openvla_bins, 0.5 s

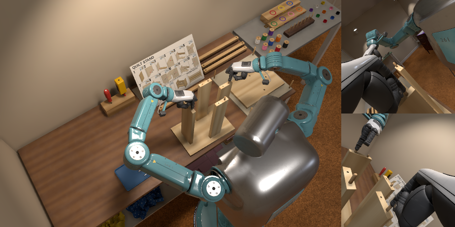R 283 -163 1472, -34 47 82, -91 -40 -14, 0, tips 21 44 80, 17 47 124, 6 43 75. L 95 -30 1408, 37 46 81, -89 42 17, 0, tips 21 -44 81, 17 -48 125, 6 -43 74. Base. Camera 2397, -2 -51 -86

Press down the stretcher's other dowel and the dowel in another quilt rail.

128 130 132 128 128 128 0 128 128 128 128 130 129 128 128 128 128 128 128 128 128 128 0 128 128 128 128 128 128 128 128 128 128 128 128
